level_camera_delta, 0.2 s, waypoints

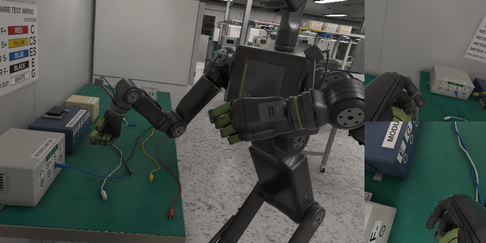R -254 412 912, -50 70 -51, 0 59 81, 14, tips 17 27 107, 17 67 108, 7 43 74, -10 40 66, -21 39 60. L 111 177 576, -35 58 73, 92 8 38, 14, tips 17 -27 107, 18 -67 108, 6 -44 74, -10 -40 66, -21 -39 60. Base. Camera 512, 4 31 95, 99 -13 0

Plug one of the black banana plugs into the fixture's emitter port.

R503501536503504498499t500500500i500500500m500500500r500500500l500500500 L499500501500500500501t500500500i500500500m500500500r500500500l500500500 B500500500
